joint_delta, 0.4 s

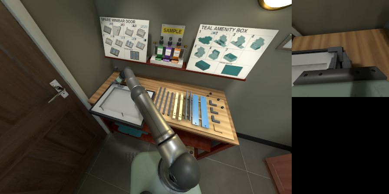R joints -27 78 -26 32 74 54 102, 784 404 60, 26 67 -69, 93 -37 0, 16. Torso joints 469. Base. Camera 10 145 697, 65 -4 -75, -6 -100 0

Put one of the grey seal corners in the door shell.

R501505502497500498499484 B500500500
